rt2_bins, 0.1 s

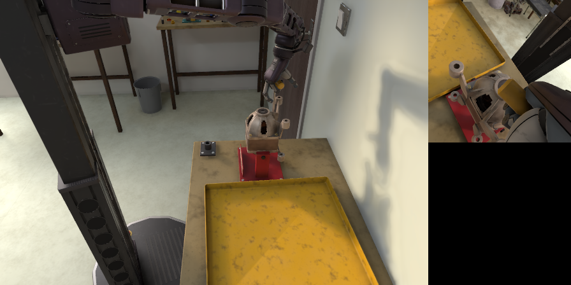R 551 -94 270, 36 -12 -92, -93 -4 -36, 55, tips 11 -11 103, 18 35 55, 3 80 105, -7 30 52, -16 27 51. Base. Camera 53 -822 767, 26 74 -62, 93 -36 -4

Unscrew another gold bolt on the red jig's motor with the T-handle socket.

0 128 131 128 128 129 165 76 128 128 128 128 128 128 128 128 128 128 128 128 128 128 128 128 128 128
